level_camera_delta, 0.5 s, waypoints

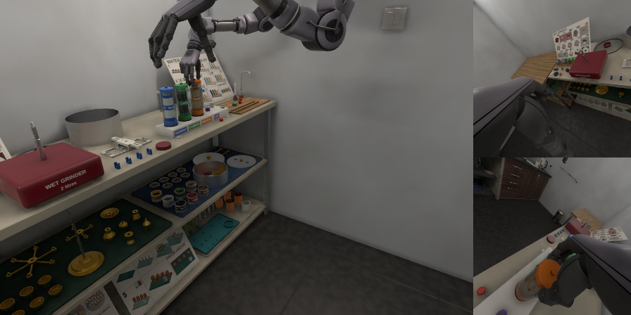R -197 237 1329, 1 100 1, -31 1 -95, 52, tips 15 13 124, 24 80 125, 5 80 125, -11 40 60, -27 38 55. L -112 68 651, 0 100 0, 94 0 35, 96, tips 15 12 123, 26 -105 124, 5 -106 125, -16 -106 122, -40 -102 103. Base. Camera 1252, -1 42 91, 100 3 0

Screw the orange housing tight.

R500501500500620501485t501515499i499493499m500491498r500501496l500501497 L500500500 B500500500
